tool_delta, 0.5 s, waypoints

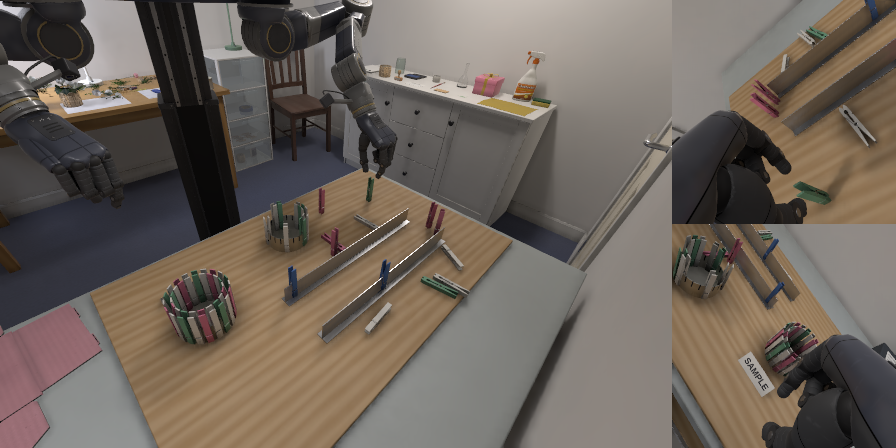R -367 291 423, 0 100 0, 95 0 -33, 14, tips 15 27 125, 15 68 125, 6 44 74, -10 40 66, -21 39 59. L 109 371 703, 0 100 0, -71 0 70, 14, tips 15 -26 125, 15 -67 126, 6 -44 74, -10 -41 65, -21 -39 60. Base. Camera 473, 3 61 79, 100 -4 0

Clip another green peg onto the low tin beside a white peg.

R499499500500500500499t500500500i500500499m500500500r500500500l500501500 L500501521500500500486t500490500i501512500m500500500r500500500l500500500 B500500500
